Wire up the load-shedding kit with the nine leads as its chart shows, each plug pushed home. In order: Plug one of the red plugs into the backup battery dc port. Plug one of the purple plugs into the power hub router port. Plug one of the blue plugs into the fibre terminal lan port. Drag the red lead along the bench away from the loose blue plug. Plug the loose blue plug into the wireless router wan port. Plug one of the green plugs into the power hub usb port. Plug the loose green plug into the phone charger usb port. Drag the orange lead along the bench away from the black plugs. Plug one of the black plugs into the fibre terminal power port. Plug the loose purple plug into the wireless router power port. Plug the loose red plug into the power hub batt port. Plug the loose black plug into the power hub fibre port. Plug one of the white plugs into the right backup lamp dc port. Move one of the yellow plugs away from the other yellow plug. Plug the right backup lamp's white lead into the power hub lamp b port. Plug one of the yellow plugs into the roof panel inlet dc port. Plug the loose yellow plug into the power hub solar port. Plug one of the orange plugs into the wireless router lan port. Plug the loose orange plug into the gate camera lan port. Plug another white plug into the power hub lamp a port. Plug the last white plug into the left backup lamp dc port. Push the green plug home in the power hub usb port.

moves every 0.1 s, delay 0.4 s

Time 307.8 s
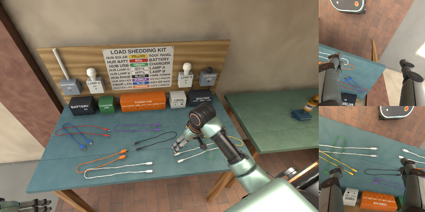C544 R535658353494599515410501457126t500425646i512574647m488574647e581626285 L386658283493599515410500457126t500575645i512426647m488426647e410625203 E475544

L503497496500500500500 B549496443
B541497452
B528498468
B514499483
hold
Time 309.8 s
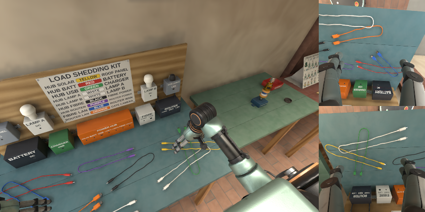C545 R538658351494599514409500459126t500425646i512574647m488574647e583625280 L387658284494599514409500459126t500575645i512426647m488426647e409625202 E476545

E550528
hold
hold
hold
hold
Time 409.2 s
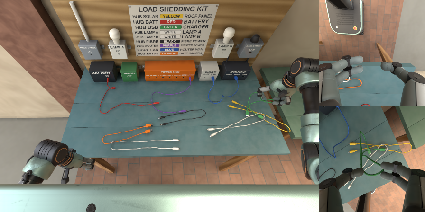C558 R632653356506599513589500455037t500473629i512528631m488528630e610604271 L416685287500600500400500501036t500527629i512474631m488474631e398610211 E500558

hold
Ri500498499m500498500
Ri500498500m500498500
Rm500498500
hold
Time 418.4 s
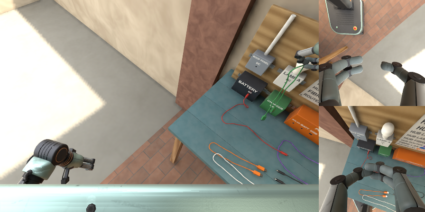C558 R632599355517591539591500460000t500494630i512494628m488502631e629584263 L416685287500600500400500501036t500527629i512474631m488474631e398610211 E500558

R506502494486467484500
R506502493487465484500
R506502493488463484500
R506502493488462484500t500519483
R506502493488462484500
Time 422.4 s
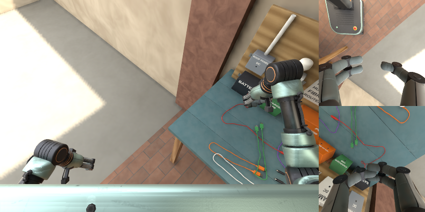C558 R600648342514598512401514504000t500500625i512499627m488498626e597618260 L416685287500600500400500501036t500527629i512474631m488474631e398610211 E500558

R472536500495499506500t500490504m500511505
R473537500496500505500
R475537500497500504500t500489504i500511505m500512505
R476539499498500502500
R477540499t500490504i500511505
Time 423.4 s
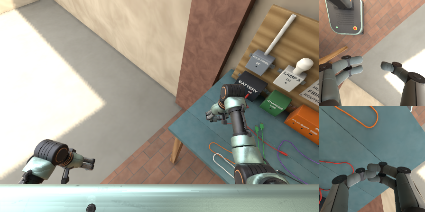C558 R571687343500600500400500502000t500500624i512499625m488498625e569625264 L416685287500600500400500501036t500527629i512474631m488474631e398610211 E500558

R495518500
R498510500
hold
hold
hold
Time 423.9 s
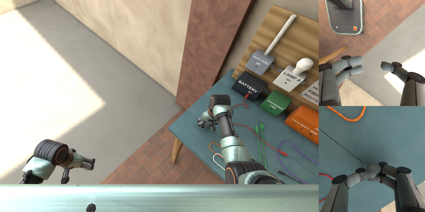C558 R566702343500600500400500502000t500500624i512499625m488498625e564625266 L416685287500600500400500501036t500527629i512474631m488474631e398610211 E500558

hold
hold
R501500499
hold
hold
R501499499
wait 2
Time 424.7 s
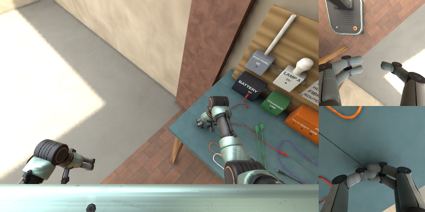C558 R566703343500600500400500502000t500500624i512499625m488498625e564625266 L416685287500600500400500501036t500527629i512474631m488474631e398610211 E500558

Ri500511505
Rt500484505i500516506m500517506
Rt500474506i500526507m500524507
Rt500471505i500531506m500528506
Rt500480503m500522502
Rt500490501i500509500m500512500
Rt500497501m500505500
Rt500501500i500499500m500500499
Rt500502499
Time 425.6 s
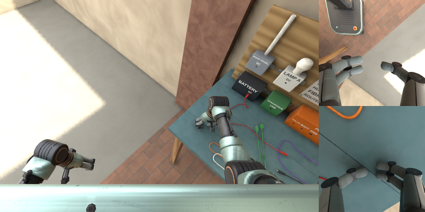C558 R566703343500600500400500502032t500474629i512525631m488522631e564625266 L416685287500600500400500501036t500527629i512474631m488474631e398610211 E500558

Ri500498500m500498500
Rt500502500i500498499
Rm500498500
hold
Rt500501500i500499500
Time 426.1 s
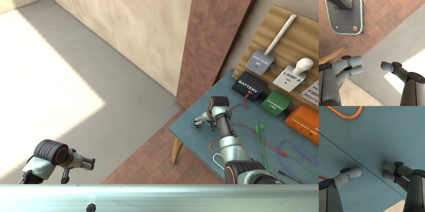C558 R566703343500600500400500502039t500471629i512528631m488528631e564625266 L416685287500600500400500501036t500527629i512474631m488474631e398610211 E500558

hold
Rt500501500i500499500m500499500
Ri500499500
hold
R501498499
R501492499
R501486499
R500482499
R500482499
R500482499
R501484499
R501490499
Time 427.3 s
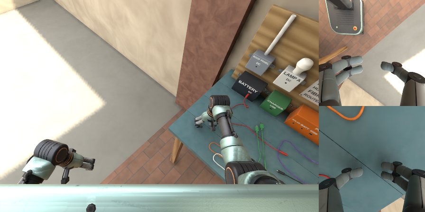C558 R566700343500600500400500502037t500472630i512526631m488526631e564625265 L416685287500600500400500501036t500527629i512474631m488474631e398610211 E500558

hold
hold
hold
hold
R505496488 L491500506500494500500
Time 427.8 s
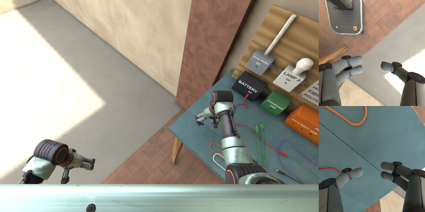C558 R566693343500600500400500502037t500472630i512526631m488526631e565625264 L416685287500600500400500501036t500527629i512474631m488474631e398610211 E500558

R510493475 L480501514500488500500
R515492461 L468503522500481500500
R517492452 L460504528500476500500
R519493447500499500500 L454504533500473500500
R520493447 L454504533500472500500
R521493446 L455504533501472501500
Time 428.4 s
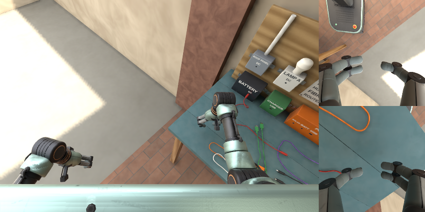C558 R569691336500600500400500502037t500472630i512526631m488526631e568628254 L410685291500600500401500489036t500527629i512474631m488474631e393608216 E500558

R520493448 L459504530501475501500
R520493448 L467502523500480501500
R519493450 L478501516500486501500
R516494458 L489500508501493500500
R512496469500499501500 L497500502501498500500
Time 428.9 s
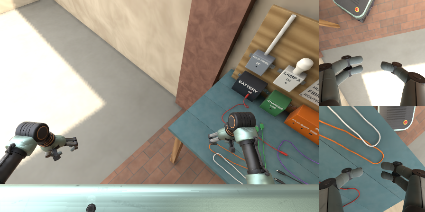C558 R579687309500600501400500501037t500473630i512526631m488526631e584625227 L387688308500600500418500443036t500527629i512474631m488474631e387608233 E500558

R507498483
R502499493
hold
hold
L500499499
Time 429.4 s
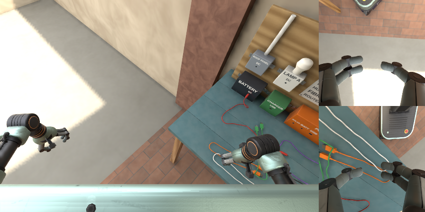C558 R586684288500600501400500500037t500473630i512526631m488526631e602612211 L379689315501600500429500430036t500527629i512474631m488474631e387608239 E500558

B501496495
B503489488
B505481478
B506473469
B508464459
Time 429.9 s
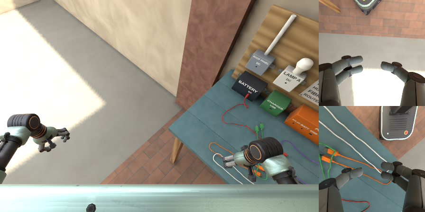C558 R586684288500600500400500500037t500473630i512526631m488526631e603612210 L379689314500600500428500430036t500527629i512474631m488474631e388608239 E500558

B509457452
B510451444
R502500499500500500500 B511446438
B512440431
B512435426
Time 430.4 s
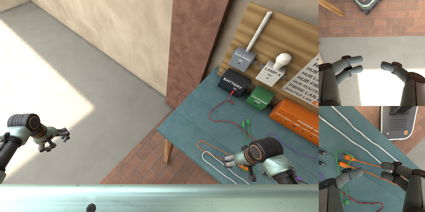C558 R587684288500600500400500500037t500473630i512526631m488526631e606612210 L380689315501600500428501430036t500527629i512474631m488474631e392608241 E500558

B512433424
B513431421
B513428417
B513428418
B513427417
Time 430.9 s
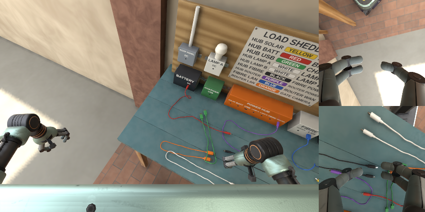C558 R587684287500600500400500500037t500473630i512526631m488526631e606612208 L379689314500600500428500430036t500527629i512474631m488474631e392608242 E500558

B513429419
B512430420
B512434424
B512439430
B511444435
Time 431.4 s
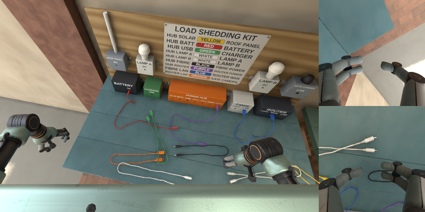C558 R586684287500600500400500500037t500473630i512526631m488526631e605612208 L379689314500600500428500430036t500527629i512474631m488474631e392608242 E500558

B510449441
B509454447
B508462456
B507469464
B506477473
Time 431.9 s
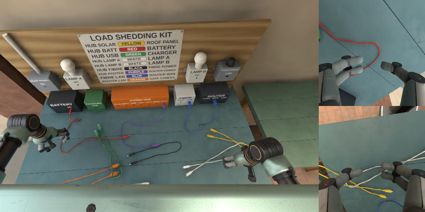C558 R586685287499600500400499500037t500473630i512526631m488526631e604612208 L378689314500600500428500430036t500527629i512474631m488474631e389608241 E500558

B504485482
B502493492
hold
hold
hold
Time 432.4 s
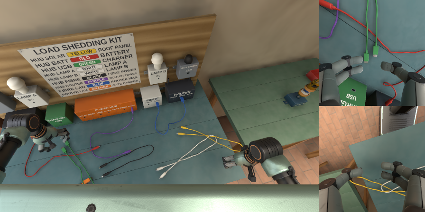C558 R586685288499600500400499500037t500473630i512526631m488526631e601612210 L378689314500600500428500430036t500527629i512474631m488474631e387608239 E500558

hold
hold
L501507500t500498500i500502500m500503500
L500516501t500495500i500505500m500505500
L499521501t500498500i500502500m500502500
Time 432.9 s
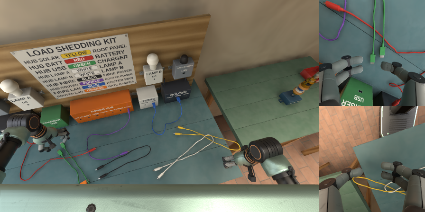C558 R587684288500600500400500500037t500473630i512526631m488526631e602612211 L379689315500600500428500430036t500527629i512474631m488474631e388608239 E500558

L498521502t500496498i500504499m500504498
L499520501500500501500t500499500i500502500m500502500
L500515501t500497498i500504498m500505498
L502511501500502501500t500490495i500509496m500510496
L505507503500504500500t500499500i500502500m500502500
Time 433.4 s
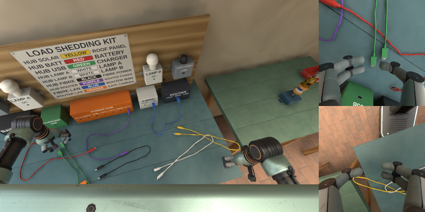C558 R586684288500600500400500500037t500473630i512526631m488526631e602612211 L378696315500600500428500430030t500524629i512477630m488477631e392612242 E500558

L507504504500506500500t500503502i500497502m500496502
L508501506500508500500t500506504
L509502507500509500500t500505504
L509503508501508500500t500503504
L510503508501508499500
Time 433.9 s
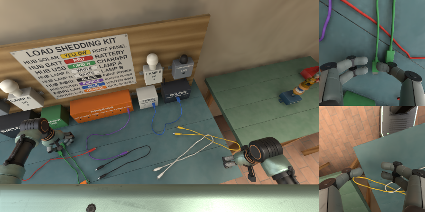C558 R586684288500600500400500500037t500473630i512526631m488526631e602612211 L379703317500600500426500433017t500518626i512483629m488484629e397615245 E500558

L510504507500508499500
L507507505t500500503
L502508501t500501503
L500507498
hold
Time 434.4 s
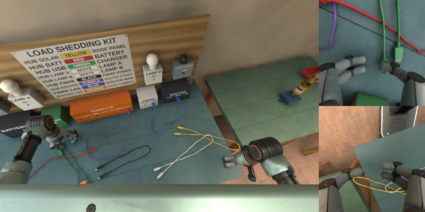C558 R586685288500600500400500500037t500473630i512526631m488526631e601612211 L383702321499600500417499445027t500523629i512479630m488479630e400617248 E500558

hold
L500499497t500504503i500498500m500498500
L500491497t500509503i500495500m500495500
L499483498t500509502
L500478499t500503499
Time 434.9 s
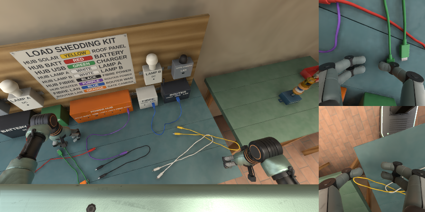C558 R586685288500600500400500500037t500473630i512526631m488526631e601612211 L384703322498600500415498447025t500521629i512479630m488479630e400618250 E500558

L501478498t500499498
L501482498
L500489499
hold
hold
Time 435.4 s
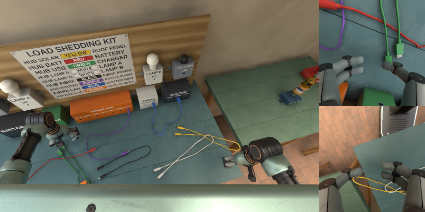C558 R586684288500600500400500500037t500473630i512526631m488526631e602612211 L385696321499600500415500447038t500529631i512475630m488474631e397616246 E500558

hold
hold
L502496495500495500500t500495500i500504500m500504500
L503494491500489500500t500496499i500502500m500502500
L503493486500483500500t500490496i500507498m500507498
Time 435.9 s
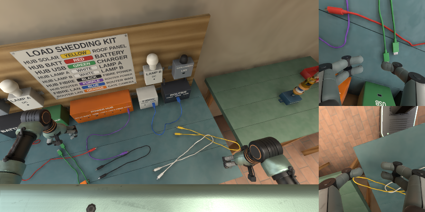C558 R586684288500600500400500500037t500473630i512526631m488526631e602612211 L384693321500600500415500447036t500528630i512474630m488474631e396615245 E500558

L504493484500480500500t500499499i500502500m500502500
L503493486500483500500t500493497i500507497m500507497
L503495490500487499500t500502502i500500501m500500501
L502497494500493499500t500498500i500503500m500503500
Lt500503502i500497502m500498502
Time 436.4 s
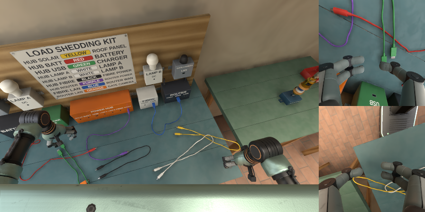C558 R586684288500600500400500500037t500473630i512526631m488526631e602612211 L385691317500600500426499432025t500521628i512479630m488479630e393613240 E500558

Li500498501m500498501
hold
B499500500
B492496502
B481490505
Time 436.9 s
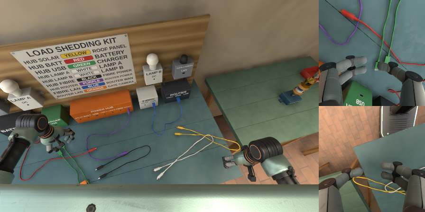C558 R586684288500600500400500500037t500473630i512526631m488526631e602612211 L386689314500600500438500422024t500521629i512480630m488480630e391611237 E500558

B474486507
L503495494501500501500 B477487506
hold
hold
hold
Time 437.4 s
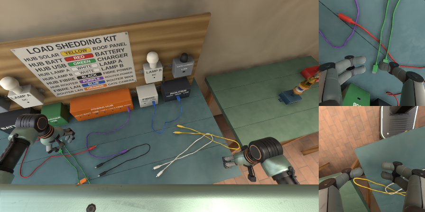C558 R587684286500600500400500500037t500473630i512526631m488526631e603612208 L387690313501600499438500422025t500522629i512479630m488479631e392611235 E500558

hold
hold
hold
hold
hold
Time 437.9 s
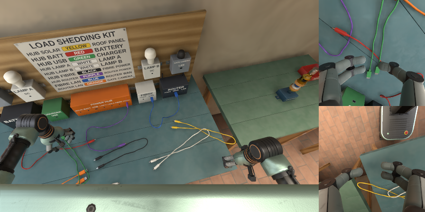C558 R586684287500600500400500500037t500473630i512526631m488526631e602612210 L387689314500600500438500422025t500522629i512479630m488479631e391611236 E500558

L500500501
hold
hold
L498502501
L496505501
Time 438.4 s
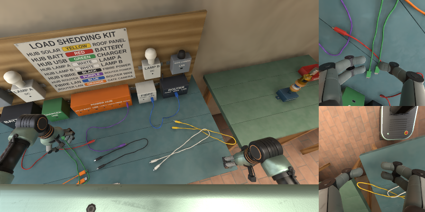C558 R586684288500600501400500500037t500473630i512526631m488526631e601612212 L386689314500600500438500422025t500522629i512479630m488479631e390611238 E500558

L494508502
L494508504
L496506503
hold
hold
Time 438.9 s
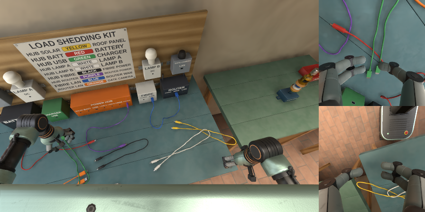C558 R586684288500600500400500500037t500473630i512526631m488526631e602612211 L385691315500600500438500422025t500522629i512479630m488479631e392612239 E500558

L500499499
hold
Lt500498500i500501500m500501500
L500504499500502500500t500497499m500502499
L500512499500506500500t500491496i500506497m500507497
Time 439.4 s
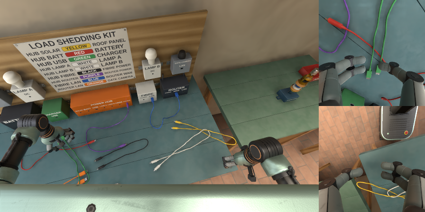C558 R586684288500600500400500500037t500473630i512526631m488526631e602612211 L384693316500600500438500422025t500522629i512479630m488479631e393613240 E500558

L500517499500508500500t500498499i500502499m500502499
L500517499500508500500t500493497i500507498m500506498
L500514499500505500500t500504503i500498502m500498502
L500512499t500498500i500503500m500503500
L500510499t500504503i500498502m500498502
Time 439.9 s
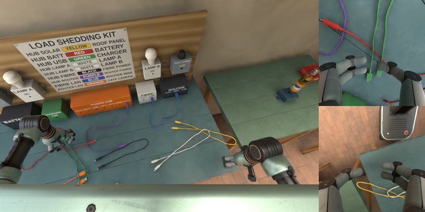C558 R586684288500600500400500500037t500473630i512526631m488526631e602612211 L383698316500600500432500426015t500516627i512483629m488484629e395615241 E500558

L500509499t500502501
L500507499
Lt500503501
Lt500503502
hold
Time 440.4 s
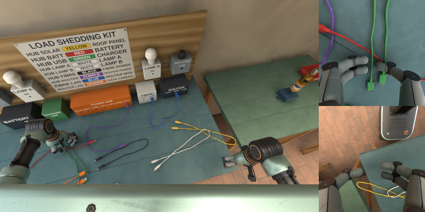C558 R586684288500600500400500500037t500473630i512526631m488526631e602612211 L383704316500600499429500429015t500516628i512484630m488484630e398617244 E500558

Lt500502503i500500501m500500501
Lt500496502i500504501m500504501
hold
Lt500496501i500505500m500505500
Lt500502500i500505500m500505500
Li500505500m500505500
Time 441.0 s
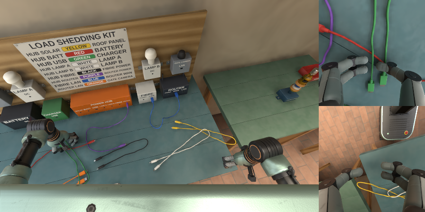C558 R586685288500600500400500500037t500473630i512526631m488526631e601612211 L383704316500600500429499429016t500517628i512484630m488484630e398617244 E500558

Li500505500m500505500
Li500505500m500505500
Li500504500m500504500
Li500504500m500504500
L500503498i500504501m500504501
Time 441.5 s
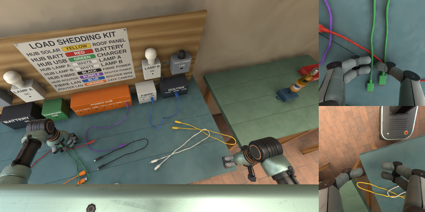C558 R586684288500600500400500500037t500473630i512526631m488526631e601612211 L383704316500600500429499429008t500516628i512491630m488491630e398617244 E500558

Lt500499501i500501501m500502501
Lt500490497i500505497m500505497
Lt500482491i500511492m500510492
Lt500479487i500515489m500514489
L501498499i500513491
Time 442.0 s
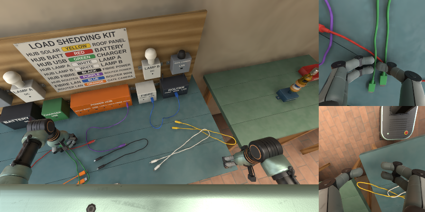C558 R586684288500600500400500500037t500473630i512526631m488526631e601612211 L383704317500600500429499429002t500517628i512498630m488498630e398617244 E500558

L502492498t500483490m500513492
L503490491500502500500i500513492
L504492482500504500500t500483489i500514491m500513492
L504496474500505500500m500514491
L504498472501506499500t500483488i500515490
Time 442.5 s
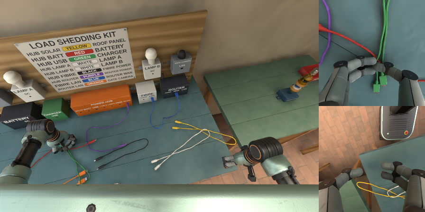C558 R586684288500600500400500500037t500473630i512526631m488526631e602612211 L383704316500600499429499429000t500510627i512500628m488501628e398616243 E500558

L504499472501506499500m500515491
L505499472500505500500
L505499472500505500500t500483487
L504500473500506500500
L504500472500506500500m500513490
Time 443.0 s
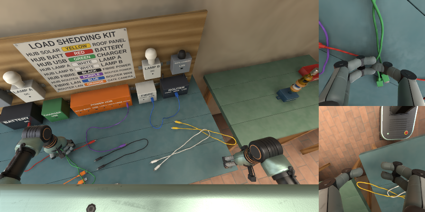C558 R586684288500600500400500500037t500473630i512526631m488526631e602612211 L385701305500600500423500436000t500509628i512500630m488501629e393612231 E500558

L505500472500505499500
L505499472499505499500
L504499473500506500500
L504500474500506500500
L504500476500505500500
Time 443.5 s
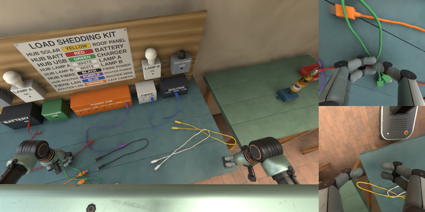C558 R586684288500600500400500500037t500473630i512526631m488526631e602612211 L387701291500600500417500444000t500509628i512500630m488502629e388605219 E500558

L503499483
L502499491500501500500
hold
hold
hold
